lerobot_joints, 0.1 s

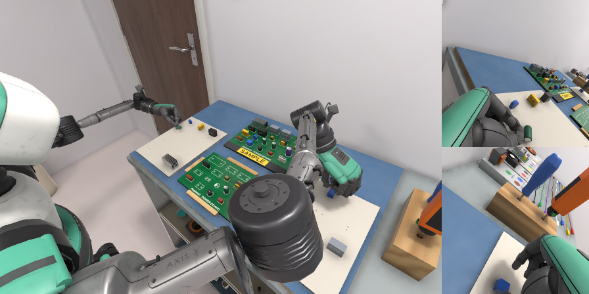R joints 122 32 -118 62 77 -96 116, 667 -353 60, 0 0 -100, -1 -100 0, 21, tips 15 21 124, 15 71 125, 7 44 74, -10 40 66, -21 39 59. L joints 70 53 -52 52 142 -75 -16, 616 296 36, -30 -88 -37, -95 32 1, 0, tips 13 -42 123, 17 -49 125, 7 -44 71, -10 -40 63, -21 -39 57. Torso joints 128. Base. Camera 216 -425 551, 51 57 -64, 69 -72 -10
{"right_j1.pos": 121.8, "right_j2.pos": 32.4, "right_j3.pos": -117.8, "right_j4.pos": 61.8, "right_j5.pos": 77.4, "right_j6.pos": -96.2, "right_j7.pos": 116.1, "right_grip.pos": 22, "right_thumb_x.pos": 15.2, "right_thumb_y.pos": 21.3, "right_thumb_z.pos": 124.3, "right_index_x.pos": 15.3, "right_index_y.pos": 71.4, "right_index_z.pos": 125.5, "right_middle_x.pos": 6.7, "right_middle_y.pos": 43.6, "right_middle_z.pos": 74.0, "right_ring_x.pos": -9.8, "right_ring_y.pos": 39.9, "right_ring_z.pos": 65.9, "right_little_x.pos": -21.2, "right_little_y.pos": 39.2, "right_little_z.pos": 59.4, "left_j1.pos": 70.1, "left_j2.pos": 52.7, "left_j3.pos": -51.9, "left_j4.pos": 51.6, "left_j5.pos": 142.4, "left_j6.pos": -75.4, "left_j7.pos": -16.4, "left_grip.pos": 0, "left_thumb_x.pos": 13.5, "left_thumb_y.pos": -42.5, "left_thumb_z.pos": 123.5, "left_index_x.pos": 16.9, "left_index_y.pos": -49.3, "left_index_z.pos": 125.0, "left_middle_x.pos": 6.7, "left_middle_y.pos": -43.7, "left_middle_z.pos": 71.0, "left_ring_x.pos": -9.8, "left_ring_y.pos": -40.2, "left_ring_z.pos": 62.5, "left_little_x.pos": -20.8, "left_little_y.pos": -39.3, "left_little_z.pos": 56.7, "t1.pos": 127.8, "forward.pos": 0.0, "left.pos": 0.0, "turn_left.pos": 0.0}

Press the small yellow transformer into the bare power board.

{"right_j1.pos": 121.9, "right_j2.pos": 32.5, "right_j3.pos": -117.8, "right_j4.pos": 61.9, "right_j5.pos": 77.4, "right_j6.pos": -96.2, "right_j7.pos": 116.2, "right_grip.pos": 22, "right_thumb_x.pos": 15.2, "right_thumb_y.pos": 21.6, "right_thumb_z.pos": 124.3, "right_index_x.pos": 15.2, "right_index_y.pos": 71.3, "right_index_z.pos": 125.5, "right_middle_x.pos": 6.7, "right_middle_y.pos": 43.6, "right_middle_z.pos": 74.1, "right_ring_x.pos": -9.9, "right_ring_y.pos": 40.2, "right_ring_z.pos": 65.4, "right_little_x.pos": -20.7, "right_little_y.pos": 39.3, "right_little_z.pos": 59.0, "left_j1.pos": 71.2, "left_j2.pos": 57.3, "left_j3.pos": -52.8, "left_j4.pos": 61.2, "left_j5.pos": 137.5, "left_j6.pos": -70.0, "left_j7.pos": -13.6, "left_grip.pos": 1, "left_thumb_x.pos": 15.5, "left_thumb_y.pos": -46.9, "left_thumb_z.pos": 122.0, "left_index_x.pos": 17.9, "left_index_y.pos": -44.1, "left_index_z.pos": 123.2, "left_middle_x.pos": 6.7, "left_middle_y.pos": -43.7, "left_middle_z.pos": 68.0, "left_ring_x.pos": -9.8, "left_ring_y.pos": -40.2, "left_ring_z.pos": 59.5, "left_little_x.pos": -20.0, "left_little_y.pos": -39.3, "left_little_z.pos": 54.8, "t1.pos": 127.9, "forward.pos": 0.0, "left.pos": 0.0, "turn_left.pos": 0.0}
